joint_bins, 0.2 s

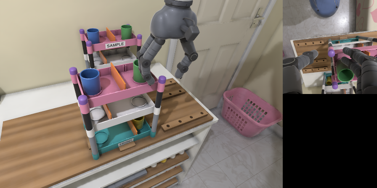R joints 142 44 -123 126 -73 33 108, 590 -233 311, -1 3 -100, 52 85 2, 68, tips 0 -45 177, 15 45 178, -15 45 178. Torso joints 598. Base. Camera 383 116 577, 48 -58 -66, -74 -67 6

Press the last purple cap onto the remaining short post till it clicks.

134 127 128 126 126 134 126 117 128 128 128 128 128 128 128 128 128 128 128 128 128
